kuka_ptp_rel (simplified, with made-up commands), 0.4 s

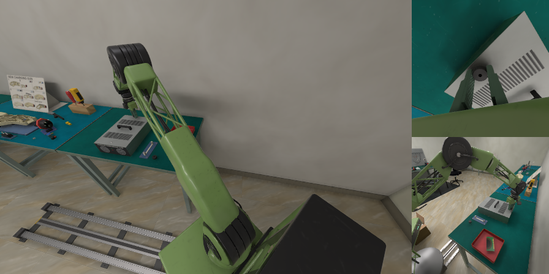R joints 0 51 73 0 57 -99, 1034 3 94, 0 0 -100, -99 -16 0, 26. Torso joints 566. Camera 5 142 693, 57 -47 -67, -63 -78 0

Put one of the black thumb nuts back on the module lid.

PTP_REL {A1 -0.01, A2 -0.02, A3 0.05, A4 -0.14, A5 -0.11, A6 35.65}
GRIP(20.6)
